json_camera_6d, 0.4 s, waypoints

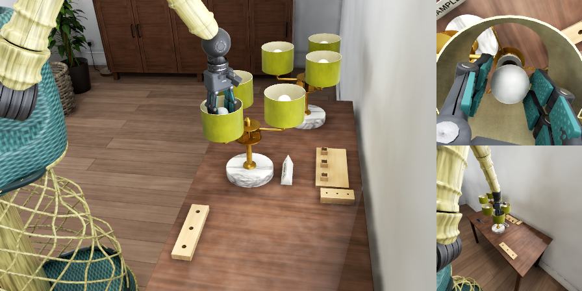R 11 -109 1325, 8 85 53, -83 34 -43, 51. Base. Camera 937, -7 -84 -53
{"arm": {"position": [0.011, -0.109, 1.325], "rotation": [0.546, 0.406, -0.733, -0.835, 0.343, -0.431], "gripper": 0.051}, "base": [0.000, 0.000, 0.000]}

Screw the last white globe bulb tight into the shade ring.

{"arm": {"position": [0.012, -0.108, 1.324], "rotation": [0.993, -0.013, -0.118, -0.093, 0.535, -0.839], "gripper": 0.051}, "base": [0.000, 0.000, 0.000]}
